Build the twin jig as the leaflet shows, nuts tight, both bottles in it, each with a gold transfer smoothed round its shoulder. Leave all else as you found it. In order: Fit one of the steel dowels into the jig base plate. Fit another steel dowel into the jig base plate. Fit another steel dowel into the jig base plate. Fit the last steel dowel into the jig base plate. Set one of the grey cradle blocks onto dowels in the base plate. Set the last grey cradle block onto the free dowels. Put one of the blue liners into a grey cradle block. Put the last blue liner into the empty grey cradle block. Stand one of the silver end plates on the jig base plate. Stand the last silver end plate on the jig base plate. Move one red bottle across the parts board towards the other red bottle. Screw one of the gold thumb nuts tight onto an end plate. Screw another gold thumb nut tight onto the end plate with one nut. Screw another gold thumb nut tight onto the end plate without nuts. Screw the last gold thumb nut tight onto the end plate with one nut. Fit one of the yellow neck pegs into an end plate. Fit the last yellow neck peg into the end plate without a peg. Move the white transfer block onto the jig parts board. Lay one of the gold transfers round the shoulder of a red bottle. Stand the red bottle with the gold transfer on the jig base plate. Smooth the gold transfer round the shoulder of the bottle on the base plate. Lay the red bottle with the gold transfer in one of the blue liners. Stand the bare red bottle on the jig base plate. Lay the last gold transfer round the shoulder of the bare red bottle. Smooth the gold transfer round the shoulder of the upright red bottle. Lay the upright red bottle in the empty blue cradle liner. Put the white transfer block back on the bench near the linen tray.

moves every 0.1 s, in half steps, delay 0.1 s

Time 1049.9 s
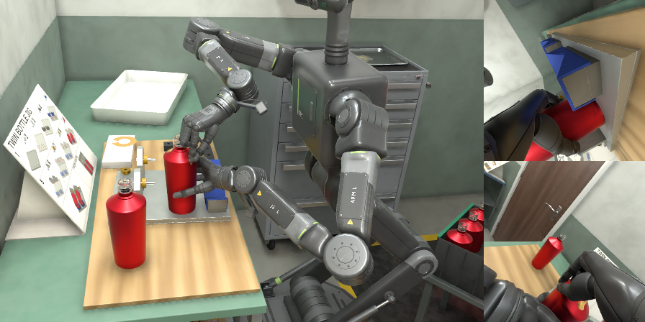C527 R477640521472594479429466438000t515540625i517552626m506544574r490540566l479539559e475587617 L467666530405530493507497400070t516497625i522409628m505414626r487410621l473398603e565662454

Rt501506498 Li499523501
Rt501508497i501492497m500500497r500500498l500500499
Rr500500497l500500498
Rm500500497l500500498 Li499527500l499501501
Rm500500497r500500497l500501498
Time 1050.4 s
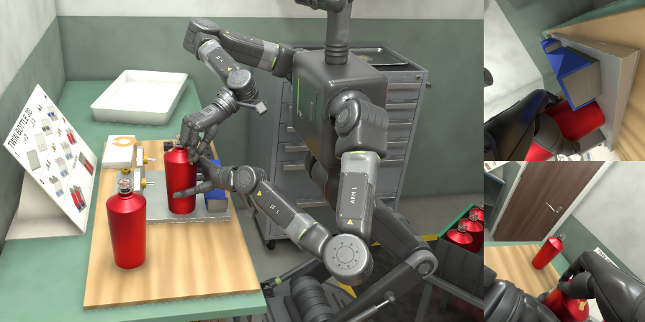C527 R477640521473594479429466438000t515542625i516552626m506544571r490540563l478540557e475587617 L467666530405530493507497400070t516497625i522409628m505414626r487410621l473397603e565662454

Rr500501498
Rm500500498r500501498l501500499 Lt498450491i499523501l499500500
hold
Ll499499499
Li498527500
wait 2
Lt500450491i499523501l500500501
